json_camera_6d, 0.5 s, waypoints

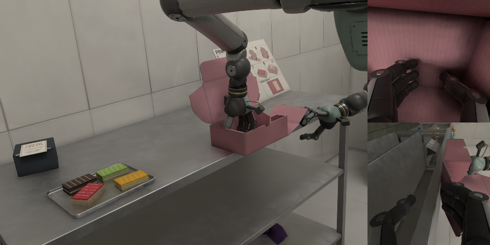R 429 23 1245, -90 40 -16, -30 -85 -44, 46, tips 0 -33 145, 23 32 147, 0 31 147, -23 32 147. L 178 46 1147, 6 91 41, -76 31 -58, 37, tips 0 29 143, 23 -28 145, 0 -26 146, -23 -26 146. Base. Camera 1214, -10 -95 -29
{"right": {"position": [0.429, 0.023, 1.245], "rotation": [0.311, 0.350, -0.883, -0.297, -0.847, -0.441], "gripper": 0.046, "thumb": [0.000, -0.033, 0.145], "index": [0.023, 0.032, 0.147], "middle": [0.000, 0.031, 0.147], "ring": [-0.023, 0.032, 0.147]}, "left": {"position": [0.178, 0.046, 1.147], "rotation": [0.652, 0.281, -0.704, -0.756, 0.310, -0.577], "gripper": 0.037, "thumb": [0.000, 0.029, 0.143], "index": [0.023, -0.028, 0.145], "middle": [0.000, -0.026, 0.146], "ring": [-0.023, -0.026, 0.146]}, "base": [0.000, 0.000, 0.000]}

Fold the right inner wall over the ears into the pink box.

{"right": {"position": [0.379, -0.042, 1.233], "rotation": [0.532, 0.254, -0.808, -0.408, -0.759, -0.508], "gripper": 0.055, "thumb": [0.000, -0.038, 0.145], "index": [0.023, 0.038, 0.146], "middle": [0.000, 0.036, 0.147], "ring": [-0.023, 0.036, 0.146]}, "left": {"position": [0.179, 0.058, 1.149], "rotation": [0.651, 0.285, -0.703, -0.756, 0.320, -0.571], "gripper": 0.020, "thumb": [0.000, 0.024, 0.143], "index": [0.023, -0.026, 0.146], "middle": [0.000, -0.024, 0.146], "ring": [-0.023, -0.024, 0.146]}, "base": [0.000, 0.000, 0.000]}
